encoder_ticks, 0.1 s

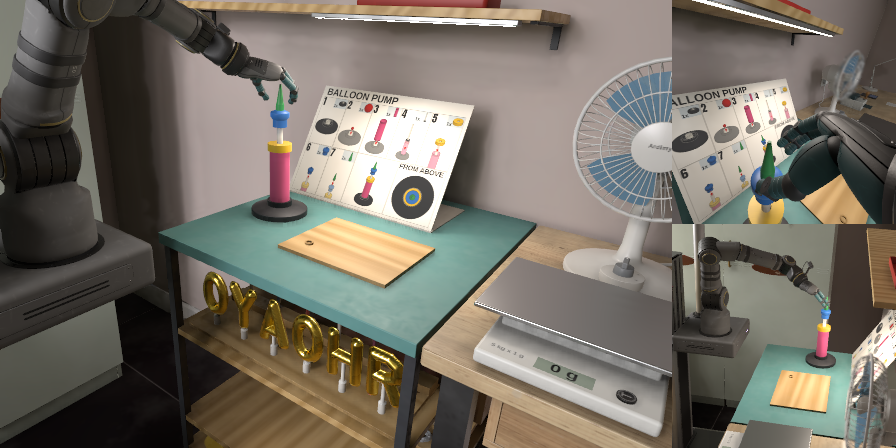R joints 94 30 108 119 91 -51 -45, 535 -60 1152, 63 19 -76, 39 -92 9, 45, tips 14 9 105, 18 67 106, 3 67 106. Torso joints 580. Base. Camera -267 -778 1300, 76 53 -38, 58 -81 5
3119,2386,3280,3396,3079,1465,1537,45,14,9,105,18,67,106,3,67,106,580,0,0,2048

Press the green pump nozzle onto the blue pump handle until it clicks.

3214,2455,3409,3407,3110,1405,1462,47,13,10,105,18,69,106,3,69,105,580,0,0,2048
